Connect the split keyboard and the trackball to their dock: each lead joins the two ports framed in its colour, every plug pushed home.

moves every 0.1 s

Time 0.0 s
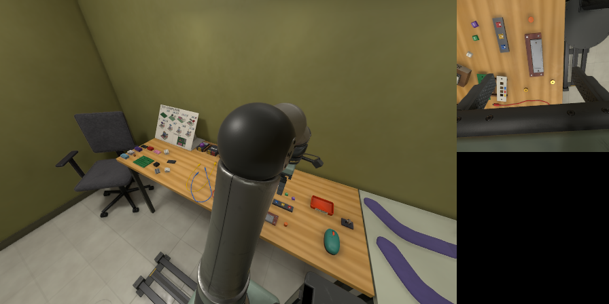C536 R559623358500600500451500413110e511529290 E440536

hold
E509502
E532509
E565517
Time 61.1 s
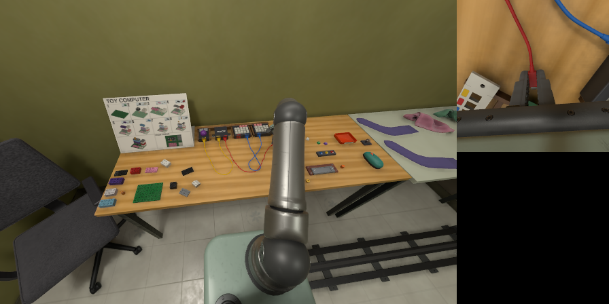C551 R575683416500600500442500581010e549575344 E494550

R498482499500496500500
R491476498500490500500
R482475498499485500500
R473480499499483500500
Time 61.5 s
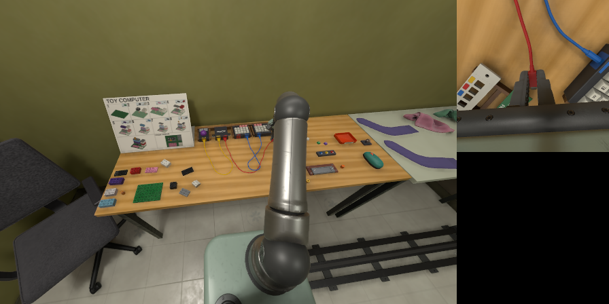C551 R571674415500600500431500573010e548569341 E494550

R467489500500483500500
R463496501500483500500
R463499501500482500500
R463501501500482500500
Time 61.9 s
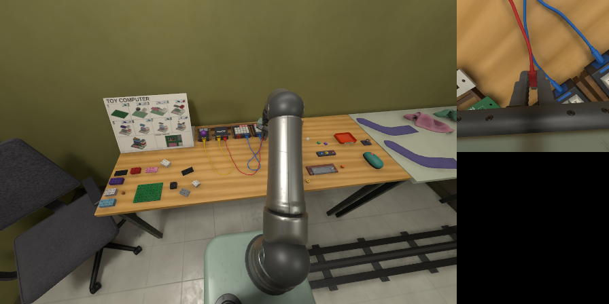C551 R554671415500600500413500549010e542565339 E494550

R463500501500483500500
R463500501500483500500
R464500501500482500500
R464500501500483500500
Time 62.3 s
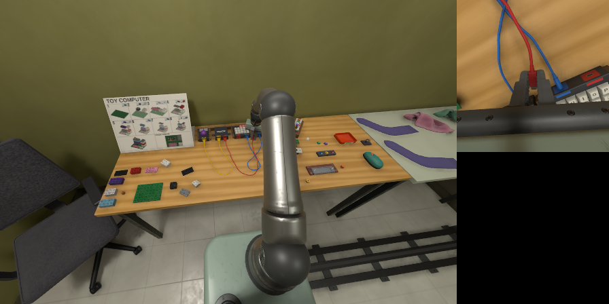C551 R538671415500600500403500524010e535564338 E494550

R463500501500483500500
R464503502500483500500
R466507504500483500500
R473514506500484500500
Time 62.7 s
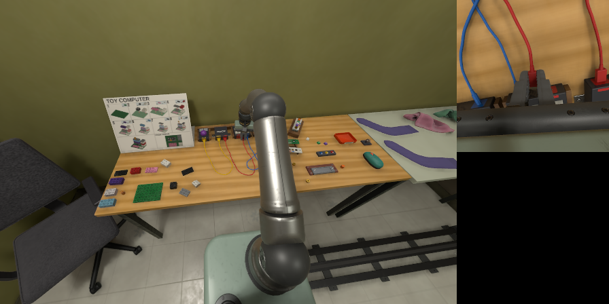C551 R524672416500600500400500501010e530566339 E494550

R481520508500487501500
R491518507500492501500
R497513505500496500500
R499506503
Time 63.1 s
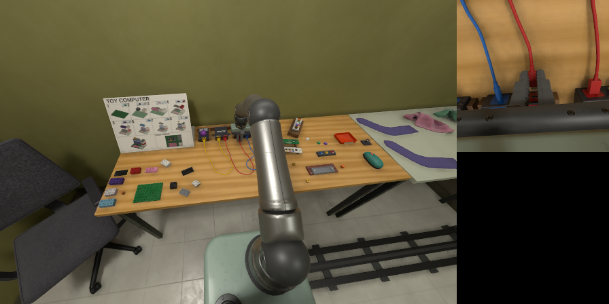C551 R519680419500600500401500487010e528573343 E494550

R500502501
hold
hold
R500500503
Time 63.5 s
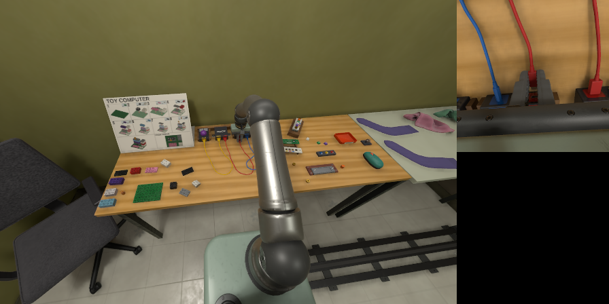C551 R519680419500600500401500487010e528573343 E494550

R499500506
R499501507
R499501507
R499499507
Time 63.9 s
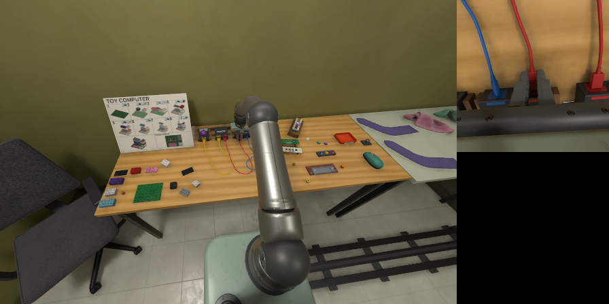C551 R518680422500600500401500487010e528576344 E494550

R499500506
R500501506501500500500
R500501505
R500501506502500500500
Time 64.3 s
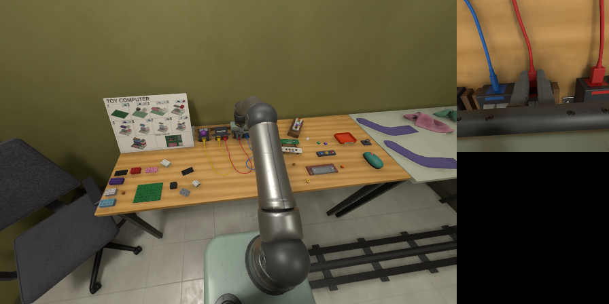C551 R518680424500600501401500487010e528578345 E494550

R500501506
R500501506
R500501506502500500500
hold
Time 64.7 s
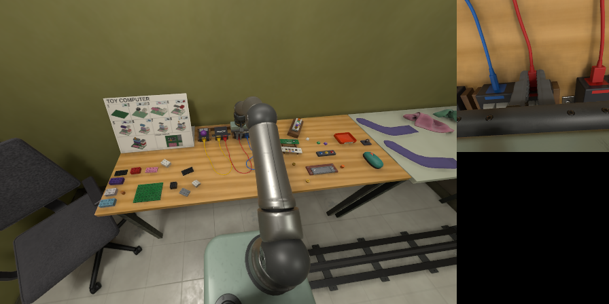C551 R518680425500600501401500487010e528578346 E494550

hold
R500500503501500500500
R500500501500500500517
hold
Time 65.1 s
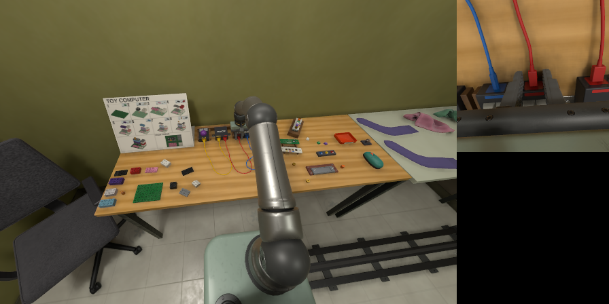C551 R518680425500600500401500487027e528578345 E494550

R500500500500500500500
hold
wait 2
R500493498
R500485496500500500505
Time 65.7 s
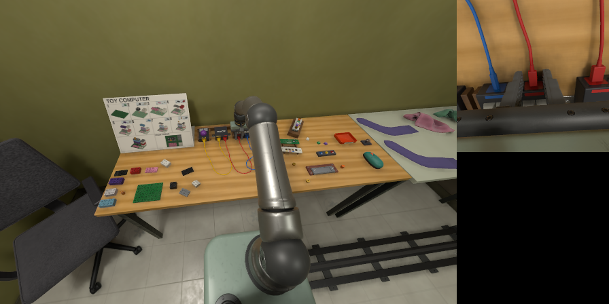C551 R518679424500600500401500487027e528577345 E494550

R500473494
R499464492500500500519
R498458490
R498457489499500500514
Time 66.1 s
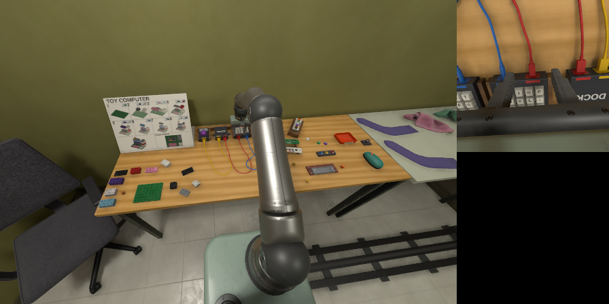C551 R518664421500600501401500487052e528567340 E494550

R497460490
R497466491500500500504
R498475494
R499484496
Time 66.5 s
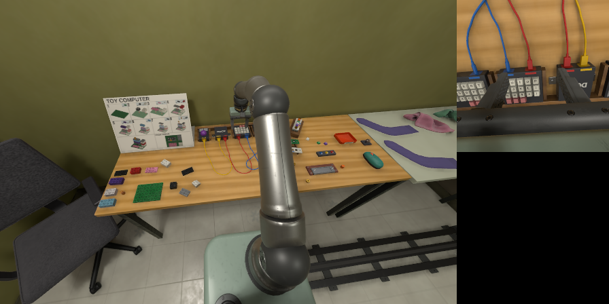C551 R517649417500600501401500487070e528557333 E494550

hold
hold
R500500500
hold
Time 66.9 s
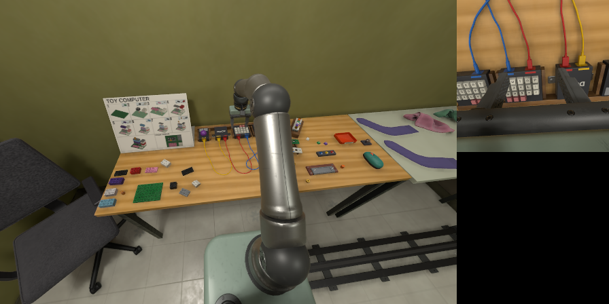C551 R517648417500600500401500487070e528557333 E494550

hold
hold
hold
hold
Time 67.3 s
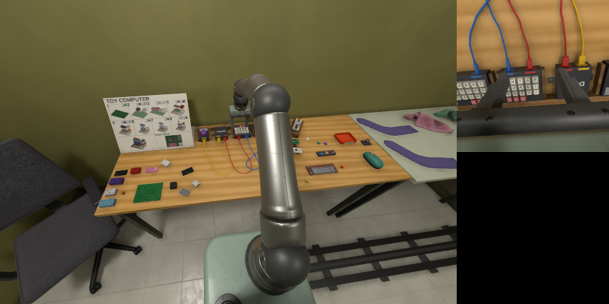C551 R517648417500600500401500487070e528557333 E494550

hold
hold
hold
hold
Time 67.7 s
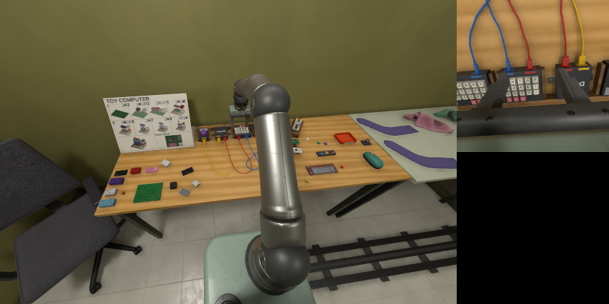C551 R517648417500600500401500487070e528557333 E494550

done
